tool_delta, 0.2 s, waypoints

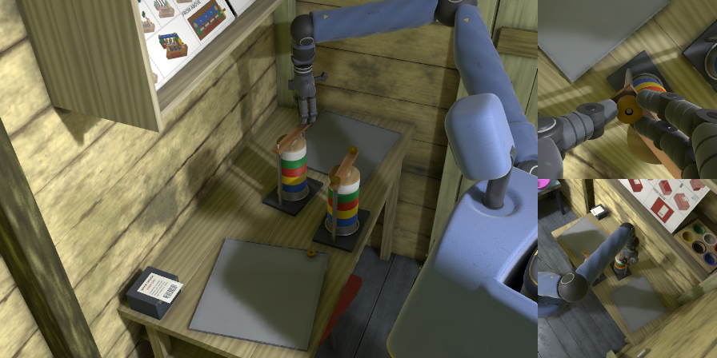R 59 1141 1651, 0 100 1, 27 1 -96, 17, tips 0 -21 177, 15 18 177, -15 18 177. Base. Camera 1432, -3 65 76, 100 5 0

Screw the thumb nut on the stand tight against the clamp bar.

R502500500500500533485t500509496i500495498m500494498 B500500500
